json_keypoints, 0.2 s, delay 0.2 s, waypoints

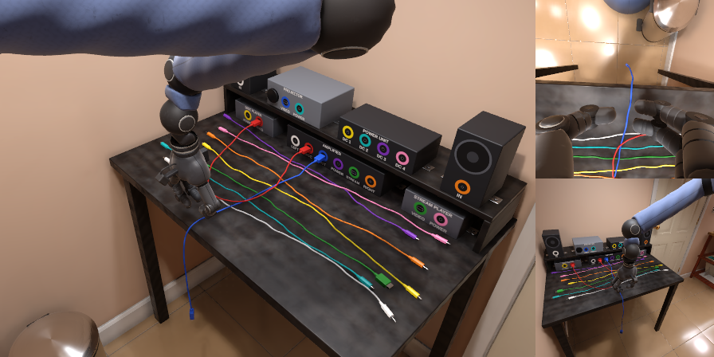R 435 -589 66, 8 -7 -99, 81 59 2, 24, tips 0 -24 159, 15 23 160, -15 23 160. Base. Camera -411 -650 775, 80 -10 -60, -12 -99 1
{"arm": {"points": [425.7, -581.3, 185.4, 416.9, -602.4, 65.5, 452.7, -576.3, 66.5], "thumb": [0.0, -24.0, 158.8], "index": [15.2, 22.9, 159.7], "middle": [-15.2, 22.8, 160.1]}, "base": [0.0, 0.0, 0.000]}

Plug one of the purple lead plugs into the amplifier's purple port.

{"arm": {"points": [419.2, -572.4, 183.2, 409.8, -592.9, 63.2, 446.1, -566.5, 64.3], "thumb": [0.0, -23.9, 158.8], "index": [15.2, 23.6, 159.7], "middle": [-15.2, 23.2, 160.1]}}
